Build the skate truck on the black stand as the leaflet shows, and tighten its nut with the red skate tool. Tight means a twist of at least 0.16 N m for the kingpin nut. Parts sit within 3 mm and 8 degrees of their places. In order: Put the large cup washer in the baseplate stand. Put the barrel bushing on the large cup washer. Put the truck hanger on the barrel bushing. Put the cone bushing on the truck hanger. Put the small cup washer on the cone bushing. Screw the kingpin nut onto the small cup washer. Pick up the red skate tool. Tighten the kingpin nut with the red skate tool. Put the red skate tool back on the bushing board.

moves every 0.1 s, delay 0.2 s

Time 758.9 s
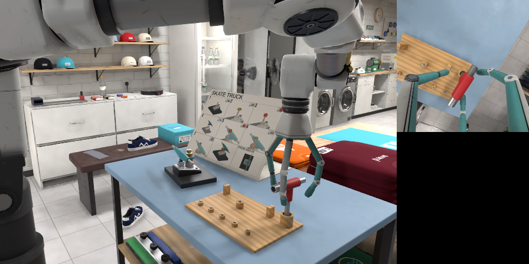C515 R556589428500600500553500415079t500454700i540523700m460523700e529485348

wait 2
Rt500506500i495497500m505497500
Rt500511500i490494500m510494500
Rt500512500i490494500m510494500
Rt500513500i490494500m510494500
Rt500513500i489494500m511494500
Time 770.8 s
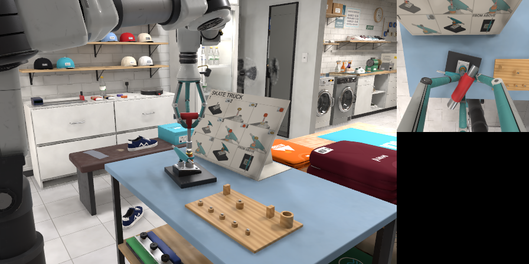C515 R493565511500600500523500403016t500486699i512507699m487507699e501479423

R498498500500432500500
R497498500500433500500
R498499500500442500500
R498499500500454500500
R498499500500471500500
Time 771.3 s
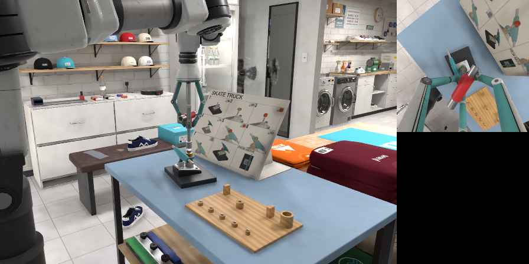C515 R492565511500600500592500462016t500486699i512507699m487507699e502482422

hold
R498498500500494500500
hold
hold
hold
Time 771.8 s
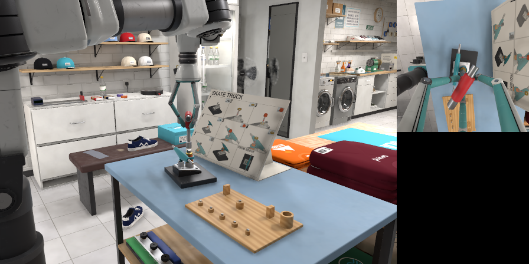C515 R492565511500600500600500503016t500486699i512507699m487507699e502483422

R499501500500498500500
R500503500500497500500
R500504500
R499504500
R499504500
R498505500
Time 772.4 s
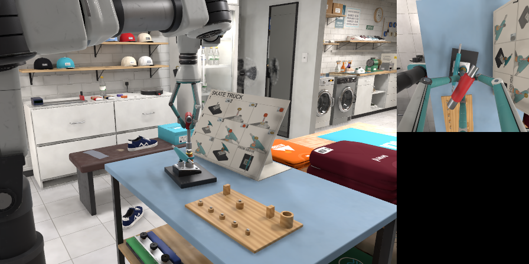C515 R492566511500600500600500506016t500486699i512507699m487507699e502484422

R498505500
R498504500500501500500
R498502500500511499500
R498501500500524499500e498497501
R498500499500542499500
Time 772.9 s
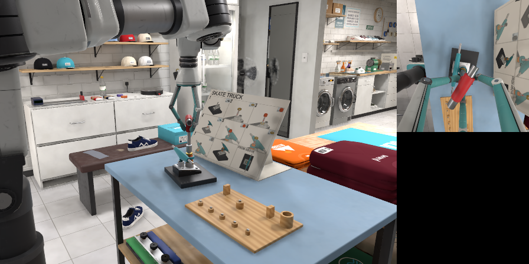C515 R492568511500600500600500506016t500486699i512507699m487507699e502485423

R498499499500557500500
R498499499500567500500
R499499500500571500500
R499499500500572500500
R498499500500573499500
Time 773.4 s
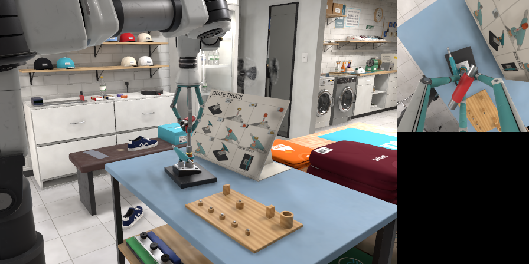C515 R492569511500600500587500451016t500486699i513507699m488508699e502483423

R498499500500573500500e497492501
R498499500500573500500
R499499500500573500500
R499499500500573499500
R498499500500574499500m505494498
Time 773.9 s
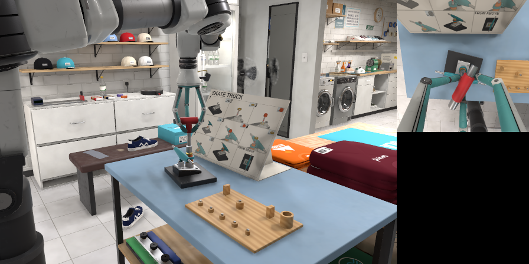C515 R492569511500600500505500400016t500486699i513507699m488508699e501481423

R498499500500574500500
R498498500500574500500
R499499500500573500500
R499499500500573500500
R499499500500573500500
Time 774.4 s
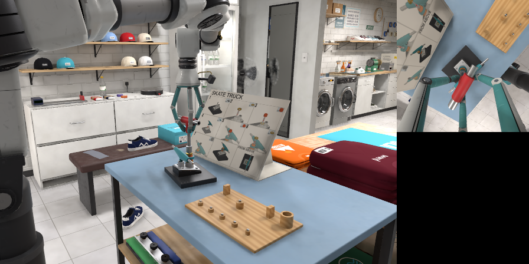C515 R492569511500600500417500444016t500486699i513507699m488507699e500478423

R499499500500573500500
R499498500500573500500
R499499500500574500500
R498499500500572500500
R498499500500562500500e494492504
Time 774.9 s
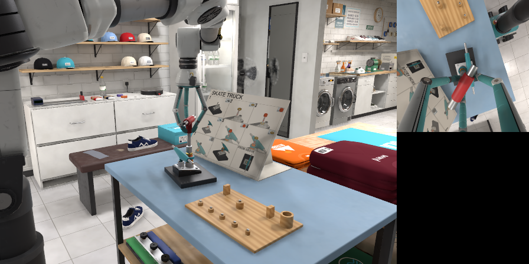C515 R492569511500600500409500541016t500486699i513507699m487507699e499475424

R498498500500549500500
R499498500500531500500
hold
R499499499500506500500
Rt500506499i495497498m504494498
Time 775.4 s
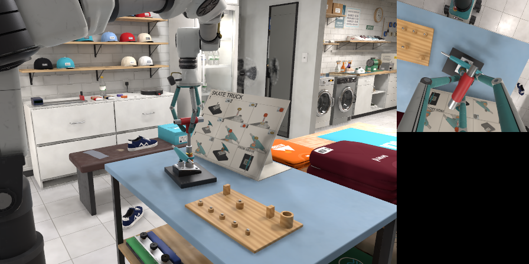C515 R492569511500600500466500594016t500486699i513507699m487507699e497472424

hold
hold
Rt500505498i496497498m504495498
R498496500500499500500t500504499i498498499m502497499
R497491500500497500500t500503499i499499499m501498499
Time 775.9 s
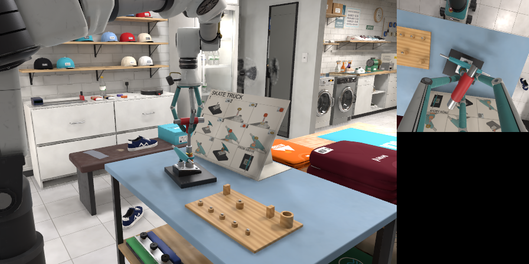C515 R492569511500600500471500596016t500485700i512507699m487507699e498472424

R497488500500490500500t500504499i498498499m502498499
R497487500500481500500i497497499m503497499
R498490500500466500500t500506498i495496498m505496498
R499494500500450500500m506496498
R499497499500437500500m505496498
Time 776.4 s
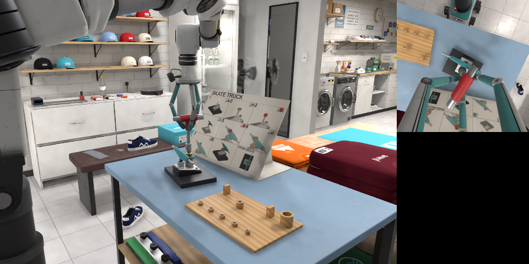C515 R492566511499600500459500591017t500485700i513507699m487507699e498471424

R499498499500431500500
R499498499500428499500m506496498
R499499499500428499500t500506498i495496498
R499498499500428499500
R499499500500428500500
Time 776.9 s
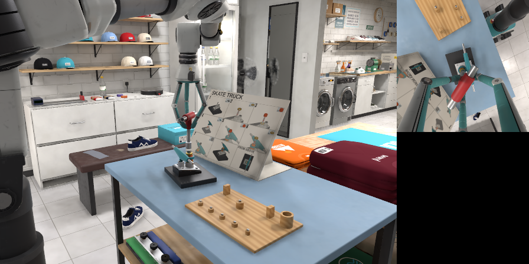C515 R492565510499600500404500527016t500486700i513507699m487507699e499473423

R499499500500427500500
R499499500500427500500m506495497
R499498500500427500500
R499498501500427500500t500506498
R499498501500427500500t500507498i494495498
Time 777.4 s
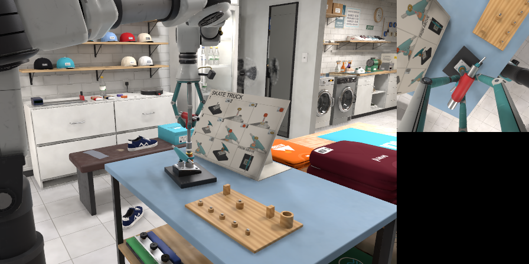C515 R492565510500600500426500432016t500486700i513507699m487507699e501477422

R499499501500427499500t500508497i492495497m507494497e500505501
R499499501500427500500i492494497m508494497
R499499501500427500500
R498499501500428500500t500508498i491493497m509493497
R498499501500428500500t500510497i490492496m511492496
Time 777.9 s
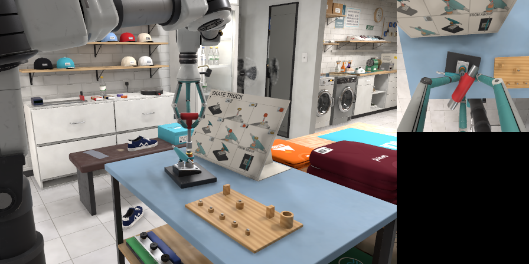C515 R493565511500600500519500402016t500486699i512507699m488507699e501479422

R498498501501427500500i489492496
R498498500500427500500t500510497i490493496m510493496
R498499500500427500500t500509497i491494496m508493496
R498499500500427500500t500508497i492494497m508494497
R498499500500427500500i493495497m507494497
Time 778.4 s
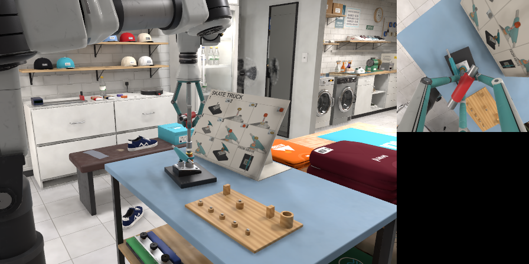C515 R492565511500600500593500464015t500486699i512507699m488507699e502482422

R498498500500427500500m508494497
R497498500500434500500t500510497i491494497m509493496
R497499500500444500500t500511497i489492496m511492496
R498499500500461500500m512492495e498500503
R498499500500477500500
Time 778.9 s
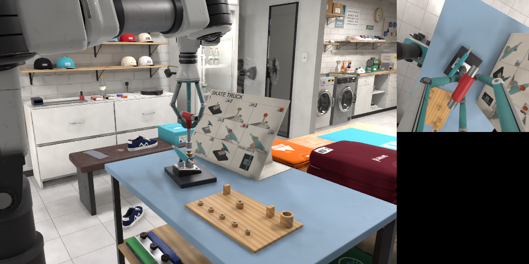C515 R492565511500600500582500558015t500486699i512507699m488507699e503484422

Rt500510497i490493496m510493496
Rt500509497i491493496m509493496
Ri492494497m508493497
Rt500508498i493494497m508494497
hold
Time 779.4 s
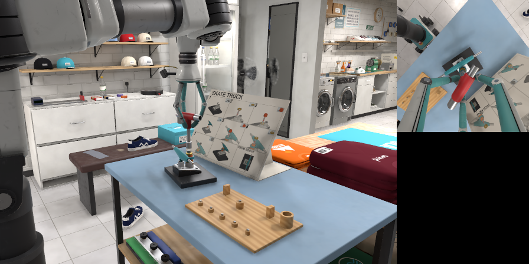C515 R492565511499600500563500578015t500486699i512507699m488507699e502484422

hold
R499501500500499500500t500508497i494494497m507494497
R499503501t500507498i494495498
R499504501i495495498m506495498
R499504501500499499500i494495498
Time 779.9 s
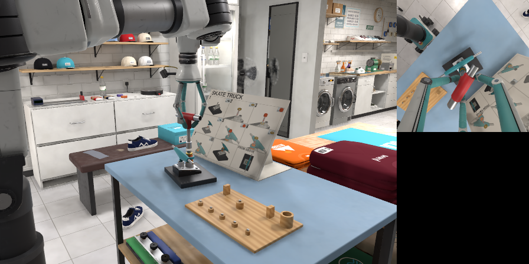C515 R492565511499600500563500578016t500486699i512507699m488507699e502484422

R499505500
R498505500
R498505500
R498504500500502500500t500506498i495496498m505495498
R499502500500511500500i496496498m505496498
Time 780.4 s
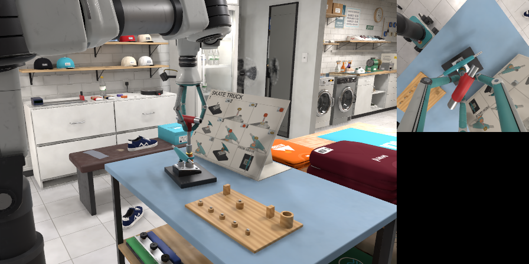C515 R492568511500600500562500578016t500486700i512507699m487507699e502485422

R499501499500524500500t500505498m504496498
R499499499500543500500
R499499499500558500500t500506498i495496498m505495498
R499499499500568500500t500509497i491495497m508493497
R499499499500572500500t500511497i489493496m510492496
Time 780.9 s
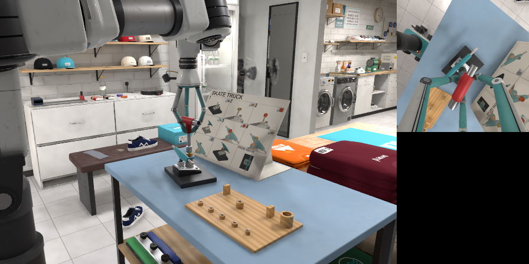C515 R492569511500600500583500556016t500485699i513507699m488507699e502486422

R498499499500574500500
R498499500500575500500
R498499500500575500500t500509497i490494496m509492496
R499499500500574500500i491494497m508493497
R499498500500574500500t500508497i492495497m507493497e497494503
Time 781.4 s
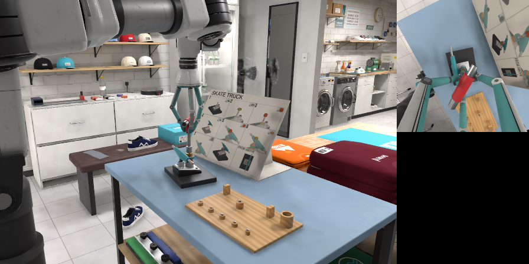C515 R492569511500600500592500461015t500486699i512507699m488507699e502485422

R498498500500574500500t500508498i493495498
R498499500500575499500
R498499500500575500500i492495497
R499499500500575500500
R499499500500574500500t500507498i494496498m505494498
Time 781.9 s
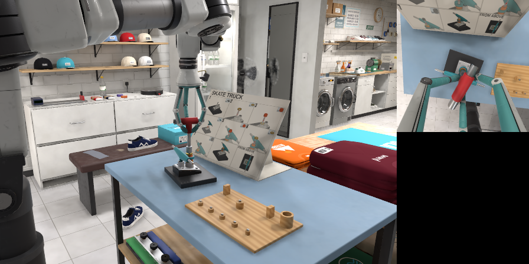C515 R492569511500600500513500401016t500486700i513507699m488507699e502482423

R499499500500574500500t500506498i495496498m504495498
R498499500500574500500i496497498
R498499500500575500500t500505498m503495498e495492504
R498499500499575500500m504495498
R499499500499575500500t500507498i495496498m505494498
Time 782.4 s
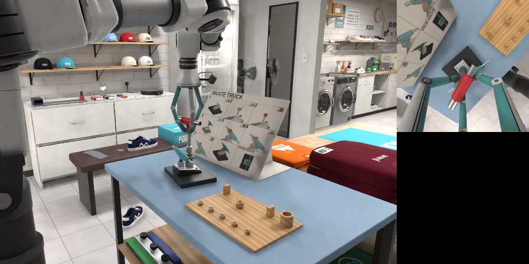C515 R492569511500600500421500438016t500486700i513507699m487507699e501480423

R499498500500572500500t500510497i491494497m509492496
R499499500500563500500t500512496i488493496m511491495
R499498500500550500500
R499498500500532500500t500510497i490493496
Rm510492496
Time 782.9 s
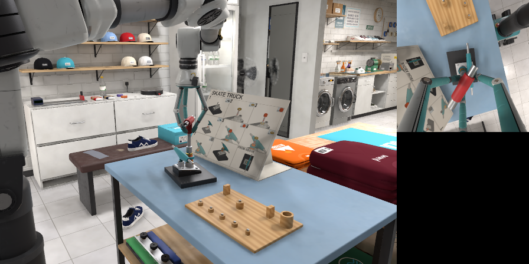C515 R492569511500600500405500531015t500486699i512507699m488507699e500477424

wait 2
Ri491493496m509492496
R498499500t500509497i492494497
R498496500500499500500
R497491499500497499500
R497488499500491499500
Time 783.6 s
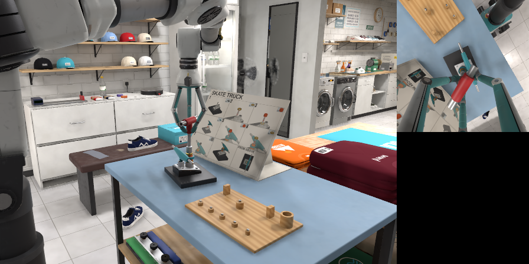C515 R492569511499600500413500550015t500486699i512507699m488507699e499476424

R497487499500481500500
R498490499500467500500
R499494499500452500500
R500497499500441500500
R499498499500435500500
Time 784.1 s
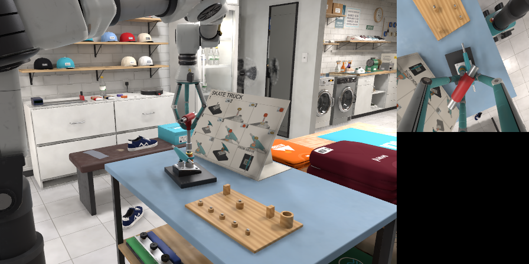C515 R492566511500600500406500533015t500486699i512507699m487507699e499474423

R500499499500433500500
R500498500500432499500i491493496
R499499500500431499500
R499499501500431499500
R499499501500431500500
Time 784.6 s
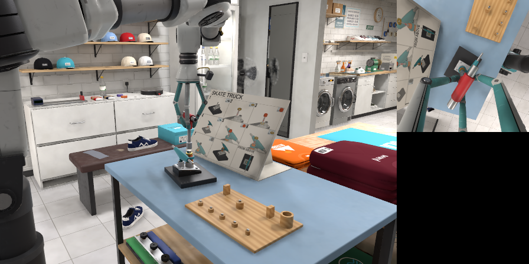C515 R493565510500600500414500449015t500486699i512507699m487507699e501477422

R500498501500431500500
R499498501500431500500
R499499501500431500500e499505503
R498499501500431500500
R498499501500431500500
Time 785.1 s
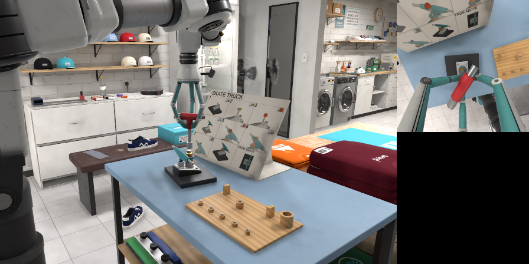C515 R493565511500600500492500400015t500486699i512507699m487507699e502480422

R498498501500431500500
R498498501500431500500
R498499501500431500500t500510497i492492497m510493496
R498499501500431500500
R498499501500431500500
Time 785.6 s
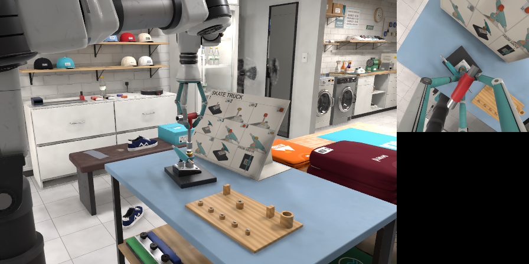C515 R493565511500600500577500437015t500486699i512507699m487507699e502482422

R498498501500431500500
R497498501500437500500
R497499500500447500500t500509497i492493496m508493496
R497499500500463500500
R498499500500479500500
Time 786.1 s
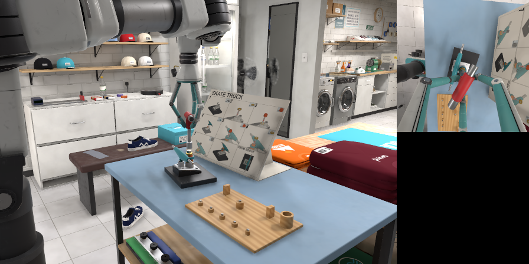C515 R493565511500600500596500526015t500486699i512507699m488507699e502484423

Rt500510497i491493497m509493497
R498499500500497500500t500512496i489492496m511492496
hold
Rt500511496
R499498500t500510497i490492496m510492496
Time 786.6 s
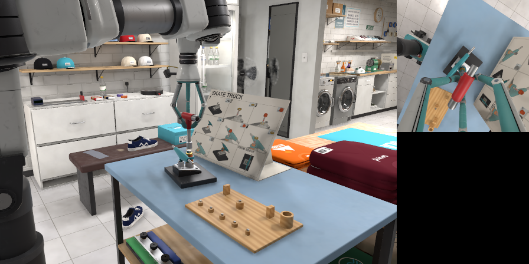C515 R492565511500600500583500556015t500486699i512507699m488507699e502485423

hold
hold
R498500499i491493496m509492496
R498502499
R498504499t500509497m508493496
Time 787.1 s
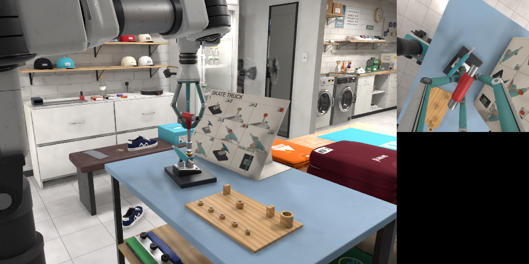C515 R492565511500600500583500556015t500486699i512507699m488507699e502485423

R499504500m508493497
R499505500
R499505500t500510497m509492496
R498505500
R498504500500502500500
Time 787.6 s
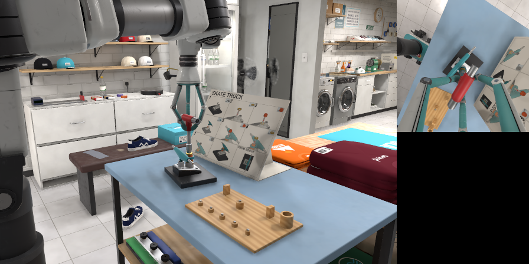C515 R492567511500600500583500556015t500486699i512507699m487507699e502486423

R498502500500511500500
R499500500500524499500
R499499499500542499500e499495500
R499499499500557499500
R499499499500567500500
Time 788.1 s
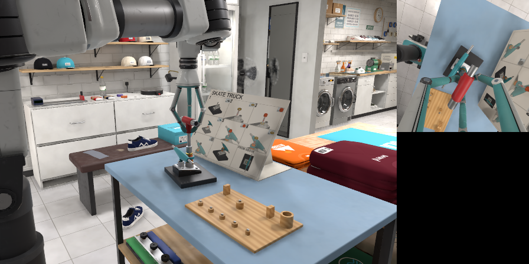C515 R492569511500600500590500543015t500486699i512507699m488507699e502487423

R498499499500571500500
R498499499500572500500
R498499499500573500500
R498499500500573500500
R499499500500573499500
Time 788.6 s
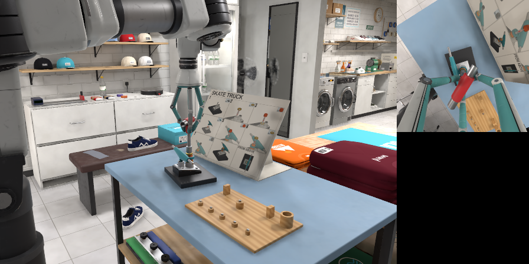C515 R492569511500600500589500454015t500486699i512507699m488507699e502485423

R498499500500573499500
R498499500500573499500e497493501
R498499500500573500500
R499499500500573500500
R499499500500573500500
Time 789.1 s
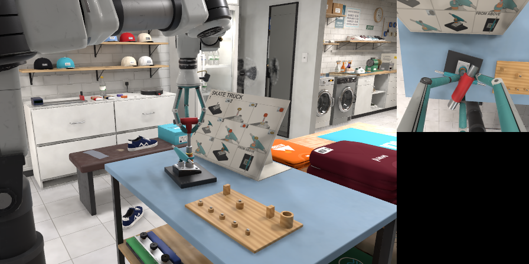C515 R492569511500600500507500400015t500486699i512507699m488507699e502483423

R499499500500573500500
R498499500500573500500
R498499500500573500500
R498499500500573500500e496492502
R499499500500573500500
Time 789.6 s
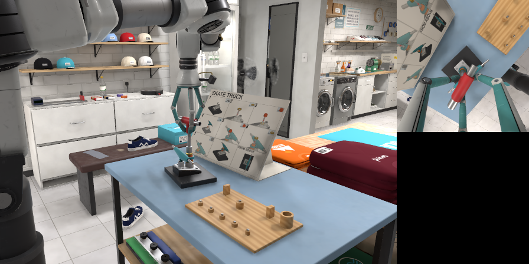C515 R492569511500600500419500441015t500486699i512507699m488507699e501480423

R499499500500573500500
R499499500500573500500
R499499500500573500500
R498498500500571500500
R499499500500562500500
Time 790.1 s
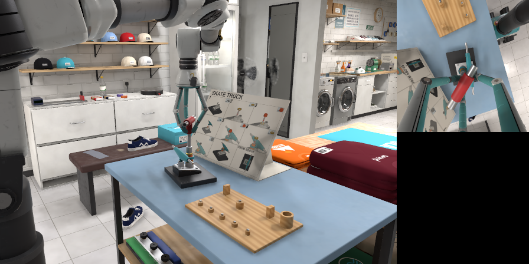C515 R492569511500600500407500538015t500486699i512507699m488507699e500477423

R499499500500549500500
R499499500500531500500
hold
hold
hold
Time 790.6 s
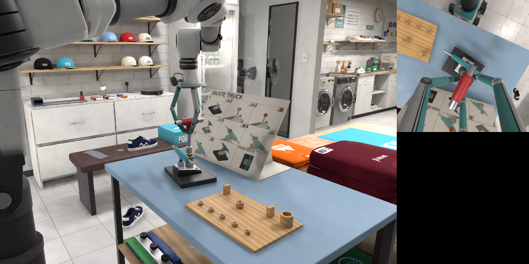C515 R492569511500600500456500590015t500486699i513506699m488507699e499475424

Ri489494496
hold
Rt500505498i495497498m504495498
Rt500499500i500499500m501500500
Ri501500500m499501500
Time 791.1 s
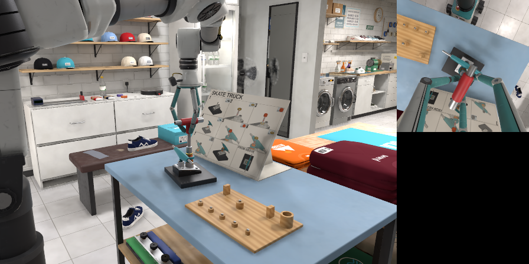C515 R492569511500600500458500591015t500486699i512506699m488507699e499474424

Rt500499500i501501500m498501500
Rt500498500i502501500m498501500
Rt500497500i502501500m498501500
Rt500496500i504502500m496502500
Rt500497500i503502500
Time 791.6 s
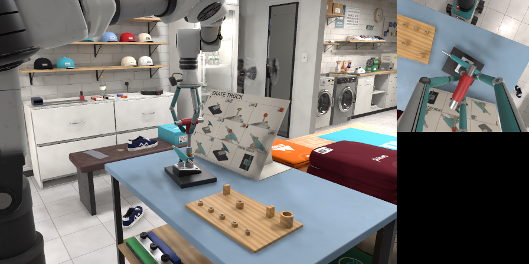C515 R492569511500600500458500591021t500483699i515508699m486509699e499474424

Rt500498500i502502500
hold
R498500500500497500500m499500500
R498501500500492500500
R498501500500489500500
Ri500501500
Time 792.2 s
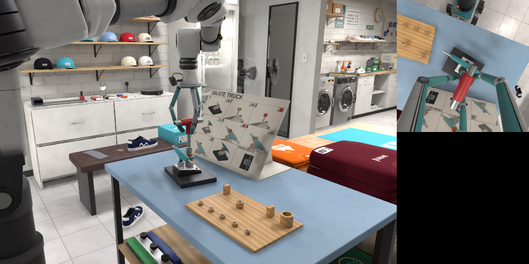C515 R492569511500600500458500591029t500479699i518510699m482511699e499474424

hold
hold
hold
Rt500503500i498499500m502499500
Rt500505500i496497500m503498500
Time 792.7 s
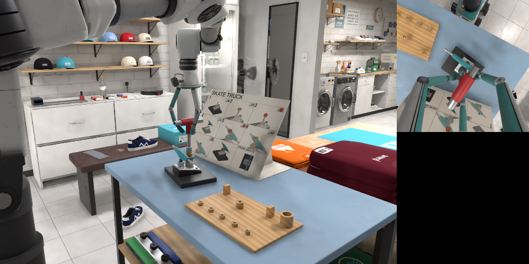C515 R492570511500600500449500586029t500479699i518511699m482511699e499475424

Rm503498500
Rt500504500i496497500m503498500
Rm503498500
Rt500503499i496498499m504498499
Rt500509497i489494496m511494496
Rt500512495i484491493m514492494
Rt500511496i486492494m513492495
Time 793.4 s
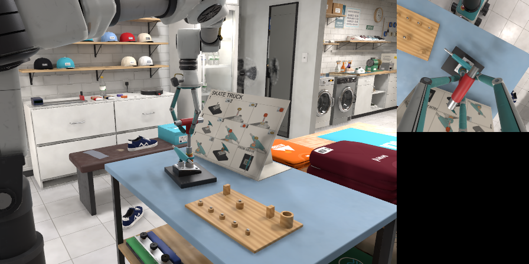C515 R492570511499600500449500586017t500486699i513507699m487508699e499475424

Rt500510497
Rt500511497i486490495m514491495
R499497500500499500500t500511496i485490494m515491494
R499496500500498500500t500512496
R499494500t500511496i486491494m513491495
R498492500
R498491500
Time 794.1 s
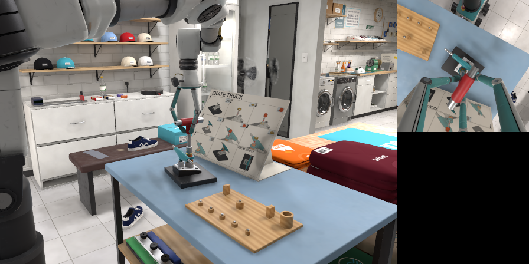C515 R492569511499600500448499586015t500487698i512507699m488508698e499475424

R498491500
hold
R499495500t500512496i485489493m515491494
Rt500513495i483488492m517490493
hold
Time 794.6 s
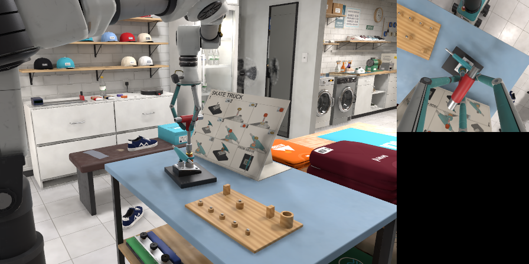C515 R492567511499600500448499585015t500487698i512507699m487507699e499474423

hold
R498499500500498499500t500515495i482488492m517488492
R498500500500494499500i481487491m518488492
R497497500500485500500m519488492
R497495499500474500500
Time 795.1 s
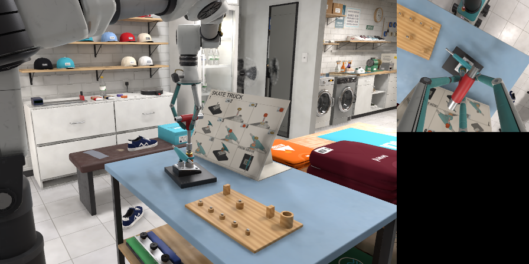C515 R492566511499600500447499585015t500487698i512507699m488508698e499474423

R498494499500458500500
R498496499500443500500
R499498499500434500500
R499499499500430500500m517488492
R499499500500428499500
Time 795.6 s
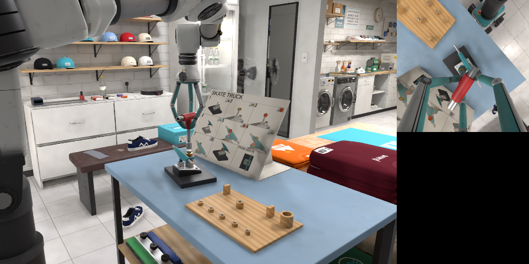C515 R492565511500600500417500556014t500487698i512507699m488507698e500474423

R499498500500428499500
R499498500500428499500
R499498500500428500500
R499499500500428500500
R499499500500427500500e500506502
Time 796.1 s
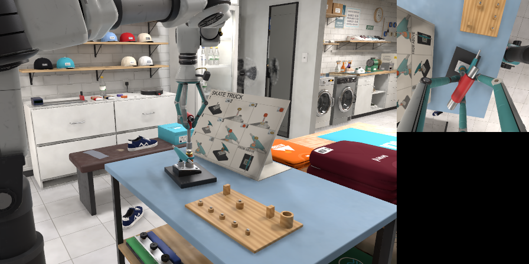C515 R492565510500600500407500462014t500487698i512507699m488507698e501478422

R499499500500427499500
R499498500500427499500
R499498500500428500500
R499499500500428500500
R499499501500428500500
